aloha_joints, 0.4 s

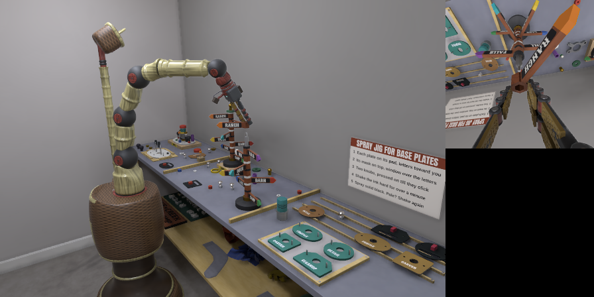R joints 39 7 13 71 21 68 -48, 603 -335 434, 48 4 -87, -9 100 0, 30. Torso joints 96. Base. Camera 83 -1800 761, 25 93 -28, 96 -27 -5
[0.673, 0.117, 0.228, 1.244, 0.372, 1.190, -0.837, 0.23, 0.096, 0.000, 0.000, 0.000]

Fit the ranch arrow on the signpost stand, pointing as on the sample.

[0.673, 0.098, 0.266, 1.298, 0.384, 1.123, -0.867, 0.16, 0.096, 0.000, 0.000, 0.000]
